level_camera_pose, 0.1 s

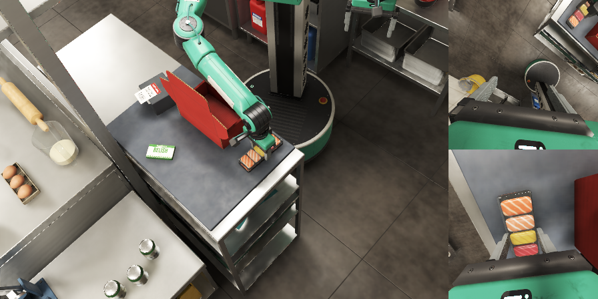R -44 1247 736, 0 100 1, -65 -1 76, 58. L 300 906 921, 0 100 0, -94 0 35, 110. Base. Camera 2161, -12 85 51, 99 14 0
R489812434500600501435499576058 L575727480500600500406500535110 B500500500

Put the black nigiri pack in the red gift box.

R489810434500600501436499577053
